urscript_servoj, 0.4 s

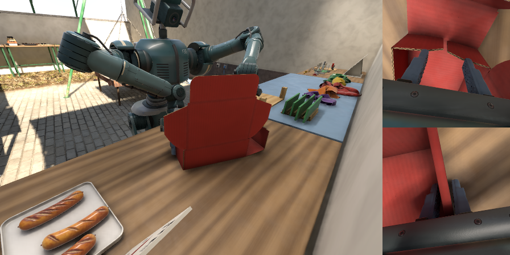R joints 107 36 -124 124 -118 76 -71, 434 -182 26, 41 -22 -88, -28 -95 11, 20. L joints 113 13 -122 82 -62 68 -49, 505 51 86, 1 -1 -100, 96 -28 1, 57. Torso joints 326. Base. Camera 874 -466 398, -70 55 -46, 60 80 3
servoj([1.8734, 0.6322, -2.1698, 2.1665, -2.0577, 1.3177, -1.2424]) # right
rq_move(208) # right
servoj([1.9786, 0.2234, -2.1370, 1.4316, -1.0818, 1.1888, -0.8525]) # left
rq_move(122) # left
set_torso([0.326])
set_base([0.000, 0.000, 0.0000])

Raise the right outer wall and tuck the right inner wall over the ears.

servoj([1.8659, 0.6776, -2.1723, 2.2256, -2.1681, 1.2915, -1.1639]) # right
rq_move(176) # right
servoj([1.9751, 0.2244, -2.1398, 1.4330, -1.0847, 1.1847, -0.8529]) # left
set_base([0.000, 0.000, -0.0003])
